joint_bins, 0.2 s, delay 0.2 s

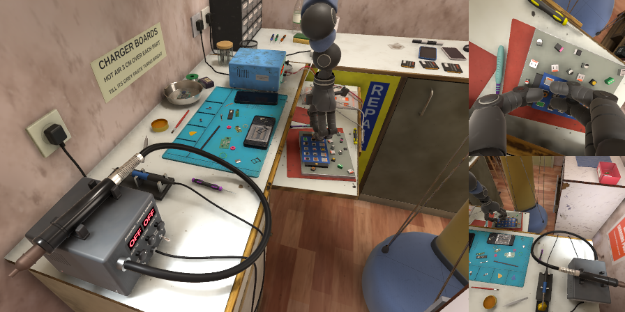R joints 80 68 -122 121 -54 -19 55, 459 -406 805, -4 7 -100, 16 99 6, 10, tips 0 -17 159, 15 14 159, -15 17 160. Torso joints 853. Base. Camera 943 228 1382, -21 -72 -66, -95 31 -4

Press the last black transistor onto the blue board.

128 121 126 134 122 120 84 17 128 128 128 128 128 128 128 128 128 128 128 128 128
